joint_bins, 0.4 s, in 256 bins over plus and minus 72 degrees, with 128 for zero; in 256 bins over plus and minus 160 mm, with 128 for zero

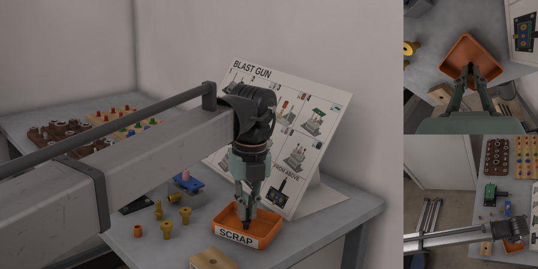R joints -13 92 257 257 0 -92 -51, 999 221 47, 0 0 -100, 90 -43 0, 10. Torso joints 604. Camera 447 -315 522, 58 72 -37, 78 -63 1

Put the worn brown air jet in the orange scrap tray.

128 128 128 128 128 128 128 68 128
